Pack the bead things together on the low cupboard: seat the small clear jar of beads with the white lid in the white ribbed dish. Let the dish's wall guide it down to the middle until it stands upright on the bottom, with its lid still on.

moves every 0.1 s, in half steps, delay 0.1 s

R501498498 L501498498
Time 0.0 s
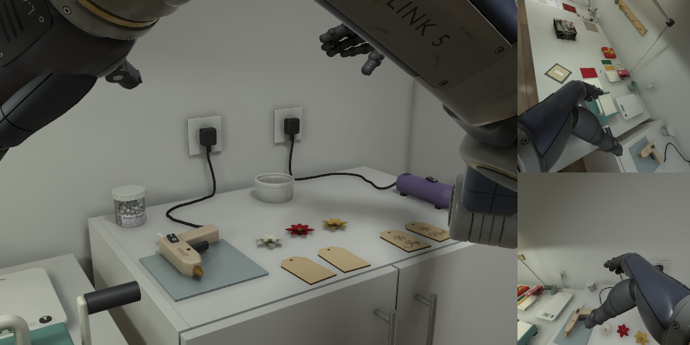C516 R534512457419555480457468584096t515488623i521606624m504606625r487607622l472604602e574560410 L463513339486552584591473531096t515512623i521394624m504394625r487393622l472396602e550519339

hold
Ri501500500r500489501l500498501
Ri502500500m501500500r500458494l502476507
Rm502500500r502437467l506446496
Rm502500500r503451448l507440468
Ri501500500l505464455
Rl501491466
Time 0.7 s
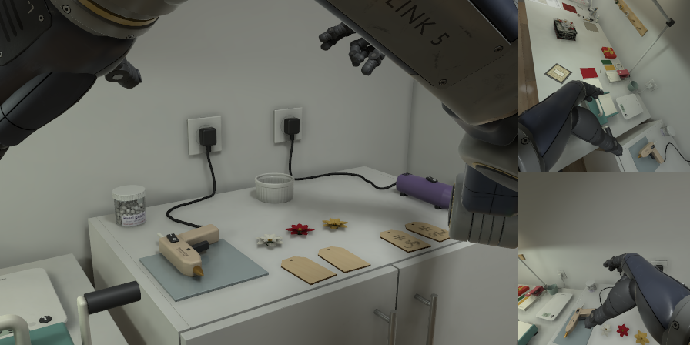C516 R534512457419555480457468584096t515488623i523606624m506606625r489542589l477548596e574560410 L463513339486552584591473531096t515512623i521394624m504394625r487393622l472396602e550519339

Rl500501485
Rt500501500i500499500m500499500r500501495
R492506500500504500500t500505501i500493501m500495500l500500497
R475516506498508499500
R451528510493514498500t500505501m500495500
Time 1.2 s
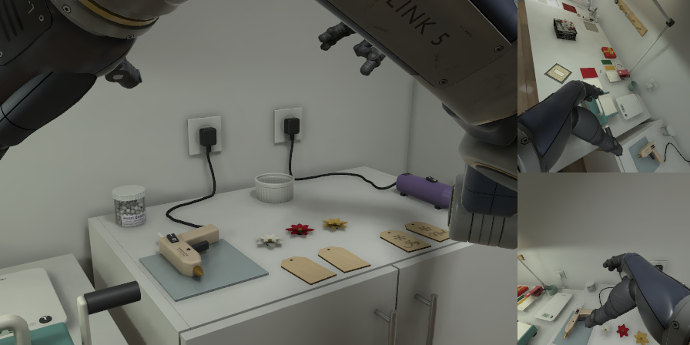C516 R533513458419555481458468585096t515490623i524602625m506604625r490540567l479539560e574561409 L463513339486552584591473531096t515512623i521394624m504394625r487393622l472396602e550519339

R432538518493522498500t500505501i500498500m500499500
R423544521493524496500t500510502i500496501m500497501r500500498l501501499
R421546522491526497500t500501500i500501500m500498500r499500500l501500500
R421548523491526497500i500502500r500500501
R421548523491526497500t500496499r500500501l500500501 L503500497
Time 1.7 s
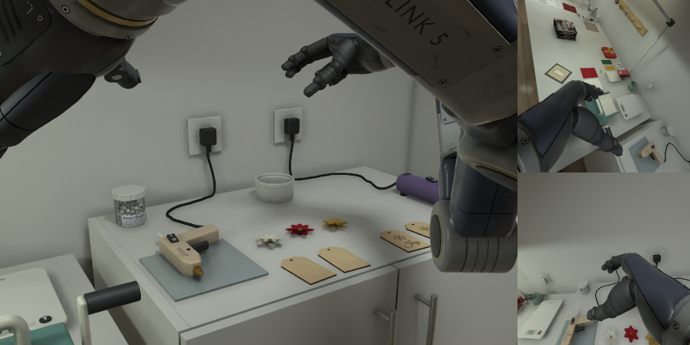C516 R514524464418557492475476594084t515499625i524596626m506599626r490540565l479539559e566566400 L462513339486552584591473531096t515512623i521394624m504394625r487393622l472396602e550519339

R420548524491528497500
R420548524493528496500
R419550522493526496500
R419550522491526497500
R420550524491528497500e479494513
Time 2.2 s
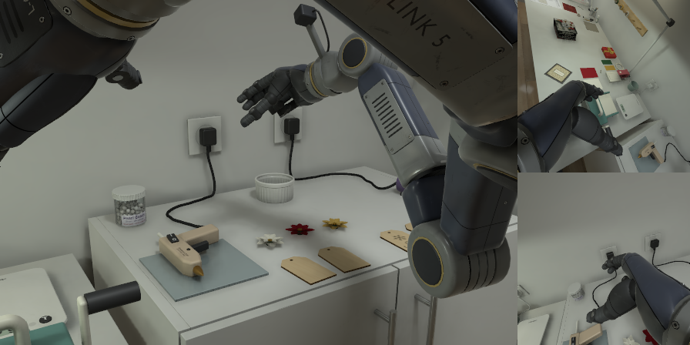C516 R491538471420560507497485599088t515496624i524599626m506598625r490540566l479539560e559569393 L463514338486552584591473531096t515512623i521394624m504394625r487393622l472396602e551519339

R420550526491528497500
R420550526491526497500
R420552524491526497500
R420552526491528497500
R422552525491528497500
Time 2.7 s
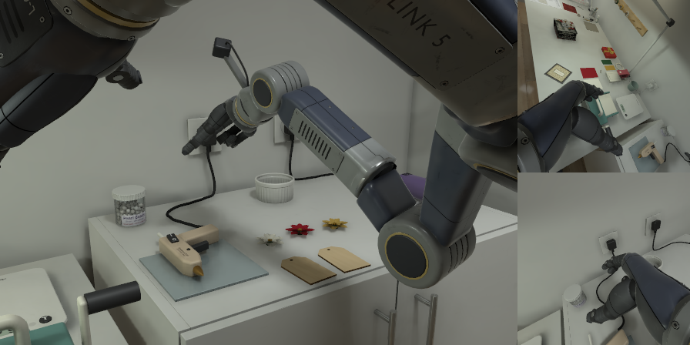C516 R469553479426564520521494598088t515495624i524599626m506598625r490540566l479539560e550566398 L463514339486552584591473531096t515512623i521394624m504394625r487393622l472396602e551519339

R426552524493524496500
R430552525493520498500
R444544523496512499500
R461534516
R480520510500502500500
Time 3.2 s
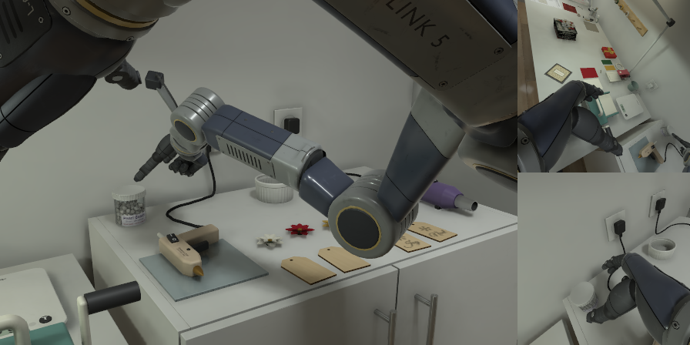C516 R449568486433568529539500592088t515495624i524599626m506598625r490540566l479539560e535558405 L462514338486552584591473531096t515512623i521394624m504394625r487393622l472396602e551519339

R495506504
hold
R501498498
Rt500501500m500499500
R490508503t500505500i500496500m500495500e495490512
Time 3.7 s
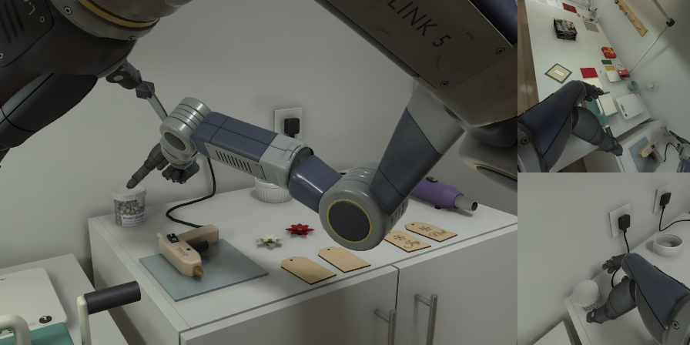C516 R446571488433568529540500592088t515496624i524599626m506598625r490540566l479539560e533557406 L463514338486552584591473531096t515512623i521394624m504394625r487393622l472396602e551519339

R474522512
R465534517t500504500i500496500m500495500
R460538514t500504500i500496500m500495500
R468530512t500504500i500496500m500495500
R479518508t500504500i500496500m500495500
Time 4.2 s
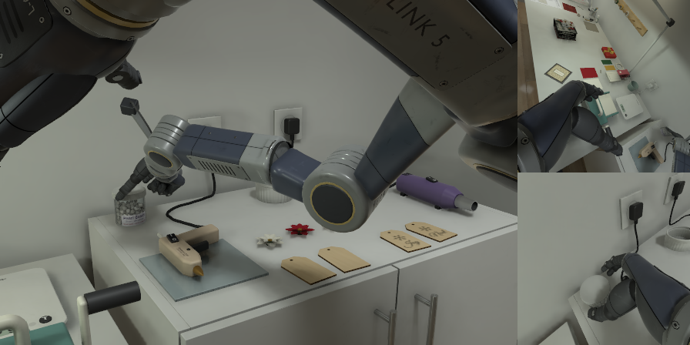C516 R437579492433568529540500592074t515502625i524592626m506591625r490540566l479539560e528552409 L462514339486552584591473531096t515512623i521394624m504394625r487393622l472396602e551519339

R490508501t500504500i500496500m500495500
R499502498t500504500i500496500m500495500
R501498498t500504500i500496500m500495500
Rt500504500i500496500m500495500
Rt500504500i500496500m500495500
Rt500499500i500496500m501500500
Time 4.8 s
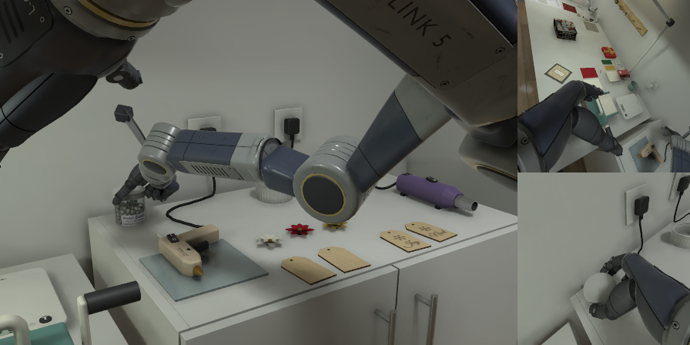C516 R435582493433568529540500592061t515508624i524585626m506582625r490540566l479539560e525549410 L463514338486552584591473531096t515512623i521394624m504394625r487393622l472396602e551519339

Rt500504500i500499500m500498500
Rt500513500i500496500m500494499r500500498l500500498
Rt501522498i499492500m500490498r500500497
Rt501523497i499490499m500489497r500500497l501500497
Ri499489499m500488497r500500497
Rt501522497i499488499r500500497l501501497
Rr500500497
Rr500500497l500500498
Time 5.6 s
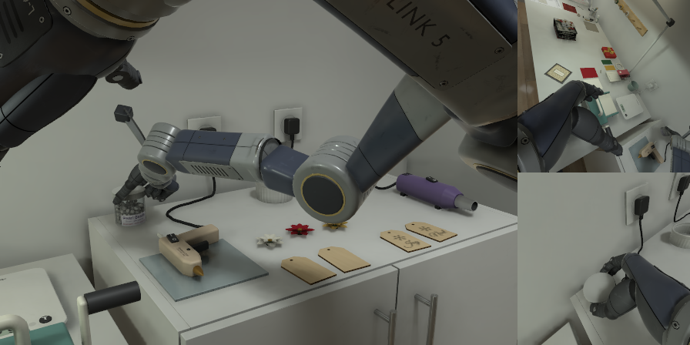C516 R435582493433568529540500592057t515510625i523584626m506581625r490540561l479540555e525549410 L463514339486552584591473531096t515512623i521394624m504394625r487393622l472396602e551519339

Rr500501497l500500498
hold
Rr500501498l500501498
R503494497
hold
Rr499501499l500501499
R501496498
hold
R501490498t502522497r500502499
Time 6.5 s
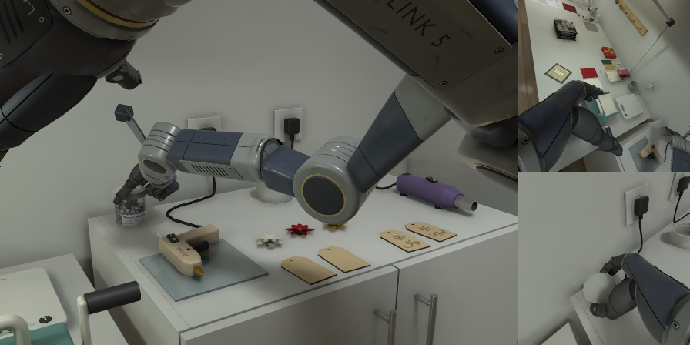C516 R435581493433568529540500592057t515510625i523583626m506581625r490542557l478542551e525549410 L463514339486552584591473531096t515512623i521394624m504394625r487393622l472396602e551519339

R503472497
R510450497500502500500
R528432496500506500500
R547426496500510500500
R570440504500514500500
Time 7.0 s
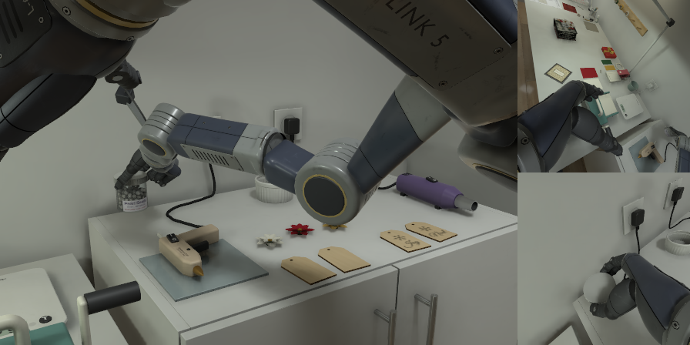C516 R438572492433568531542500591057t515510625i523583626m506581625r490543556l478542551e526550410 L462514339486552584591473531096t515512623i521394624m504394625r487393622l472396602e551519339

R586458514500516500500
R593478524500516500500
R595488530500516500500e538518501
R593494533500516500500e537516504
R592496535500516500500
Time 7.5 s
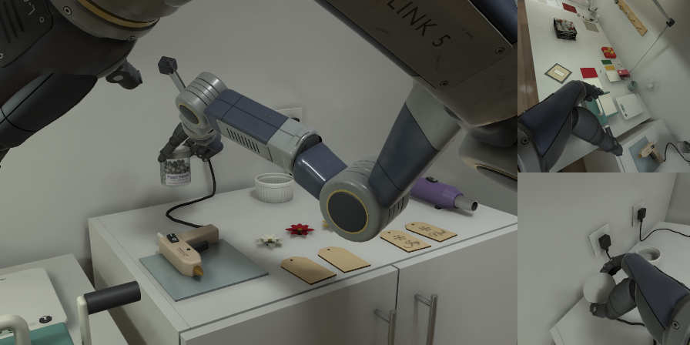C516 R463562499439568541556500583057t515510625i523583626m506581625r490543556l478542551e537557409 L463514339486552584591473531096t515512623i521394624m504394625r487393622l472396602e551519339

R591498540500516500500
R588498543500516500500
R587502545500516500500
R587502547499516498500
R585500548499516498500
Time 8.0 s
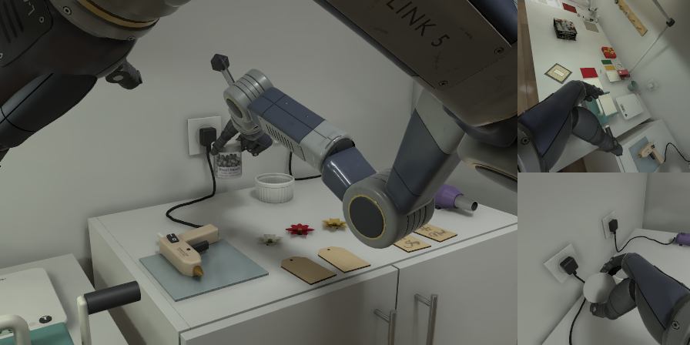C516 R486562510445568548567500575057t515510625i523583626m506581625r490543556l478542551e542559409 L463514338486552584591473531096t515512623i521394624m504394625r487393622l472396602e551519339

R581498549502516499500
R579500549502516499500
R572500545500514500500e517488522
R558496535500510500500
R540496523
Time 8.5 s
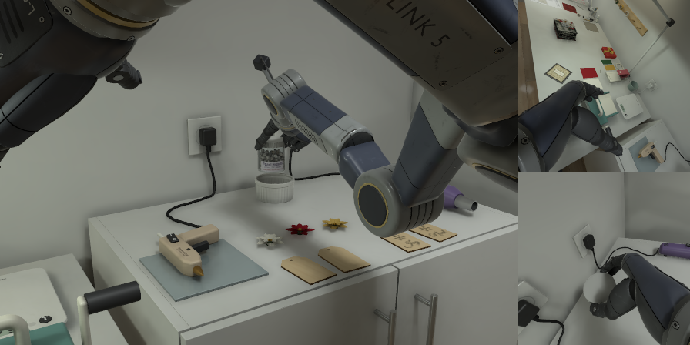C516 R508563525453569556577500564057t515510625i523583626m506581625r490543556l478542551e547557414 L463514339486552584591473531096t515512623i521394624m504394625r487393622l472396602e551519339

R520496511
hold
hold
R485504500
R470514503
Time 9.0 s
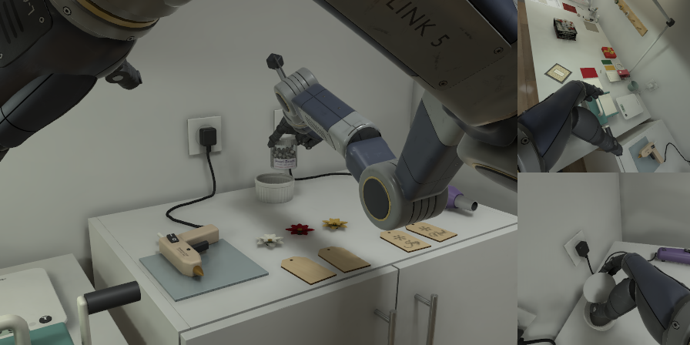C516 R513563529455569557578500563057t515510625i523583626m506581625r490543556l478542551e548556416 L463514338486552584591473531096t515512623i521394624m504394625r487393622l472396602e550519339

R473530502
R489544499
R497548497
R501542496
R501534496
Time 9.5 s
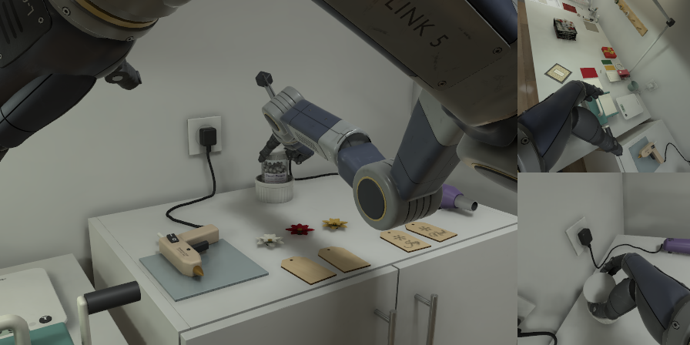C516 R508573530455569557578500563057t515510625i523583626m506581625r490543556l478542551e546556415 L463514339486552584591473531096t515512623i521394624m504394625r487393622l472396602e551519339

R501524498
R501514498
R503508497
hold
hold
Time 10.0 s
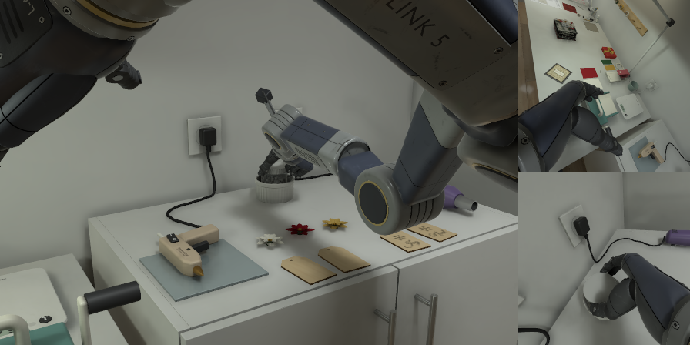C516 R508580529455569557578500563057t515510625i523584626m506581625r490543556l478542551e546557414 L463514339486552584591473531096t515512623i521394624m504394625r487393622l472396602e551519339

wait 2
R501496498t501511499i500494500m500494499
Rt499500500i499500500m500500501
R501494498t500499500i500502500m500502500
Rt500498500i500503500m500503500
Rt500497500i500504500m500504499
R501494498t500493500i500507500m500509500r500499502l500499501
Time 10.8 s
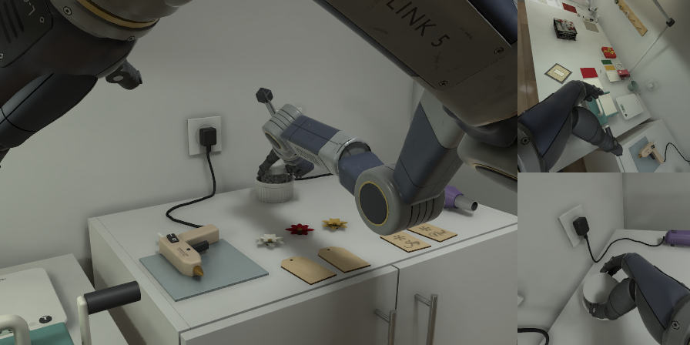C516 R508579529455569557578500563062t515508625i524586626m506583625r490543556l478542551e546557414 L463514339486552584591473531096t515512623i521394624m504394625r487393622l472396602e551519339

R505490494t500486500i500514500m500517500r500496504l500500503
R509484487t500487500i500513500m500515500r500499505l500499503
R516474478t500492499r500499503l501498506
R524462470r500500502
R530448462r500500502l500500503
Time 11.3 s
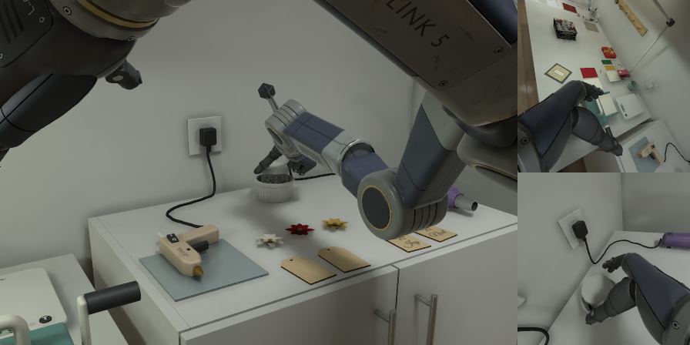C516 R510576527455569557578500563095t515492624i524602625m506602625r490541561l478540555e547558412 L463514339486552584591473531096t515512623i521394624m504394625r487393622l472396602e551519339

R535440456r500500502l500500502e520516482
R536436454r500500502e518512484
R533436457r500500502e513508488
R529444464r500500502
R521458473r500500502
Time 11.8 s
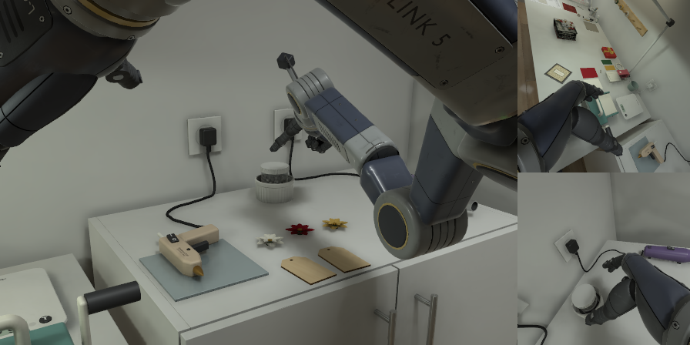C516 R519560516455569557578500563096t515492624i524602625m506602625r490541564l478539559e552562407 L463513338486552584591473531096t515512623i521394624m504394625r487393622l472396602e551519339

R512476484
R505490494
hold
hold
hold
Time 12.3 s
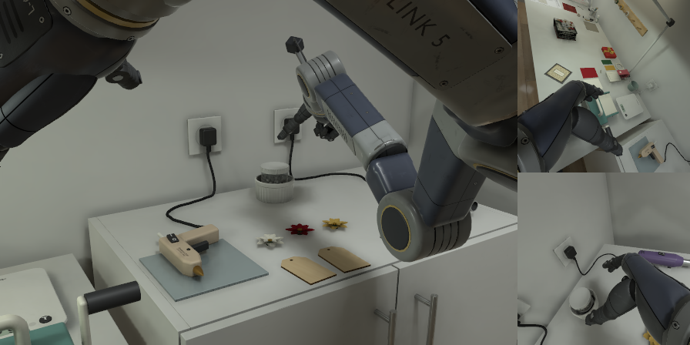C516 R522555512455569557578500563096t515492624i524602625m506602625r490541566l478539559e553563406 L463514339486552584591473531096t515512623i521394624m504394625r487393622l472396602e551519339

R501498498
hold
hold
hold
hold
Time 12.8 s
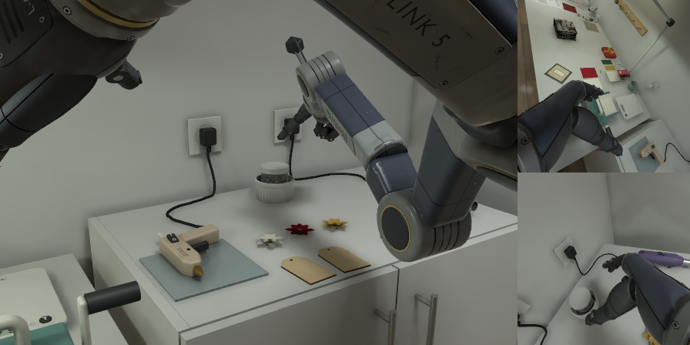C516 R522555512455569557578500563096t515492624i524602625m506602625r490541566l478539559e553563406 L463514338486552584591473531096t515512623i521394624m504394625r487393622l472396602e551519339

hold
hold
hold
hold
hold
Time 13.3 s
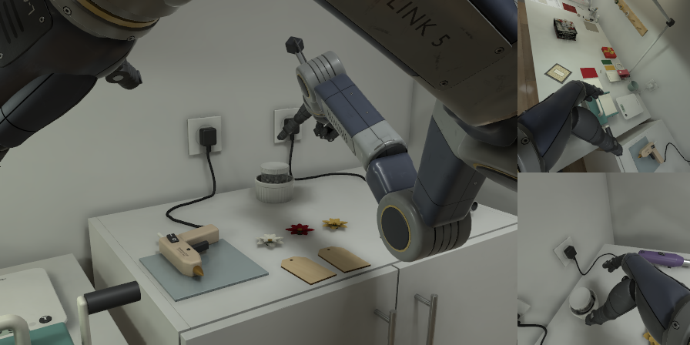C516 R522555512455569557578500563096t515492624i524602625m506602625r490541566l478539559e553563406 L463514338486552584591473531096t515512623i521394624m504394625r487393622l472396602e551519339

done
